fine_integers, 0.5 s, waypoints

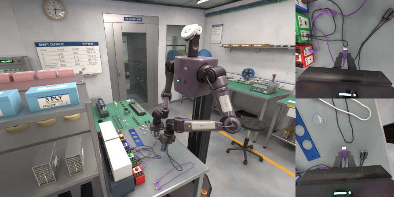R 315 -58 67, -5 -15 -99, -96 27 1, 16. L 359 133 84, 24 -5 -97, -97 -2 -24, 16. Base. Camera 790 822 790, -39 -85 -36, -91 42 -2
31468,-5840,6744,18116,-23965,1307,1588,35945,13342,8358,-21312,21020,-3188,1587,0,0,0

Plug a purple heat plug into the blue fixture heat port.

35813,-7411,7754,25116,-18590,1829,0,38422,12211,10888,-25058,16375,-4592,0,-18,-3,1
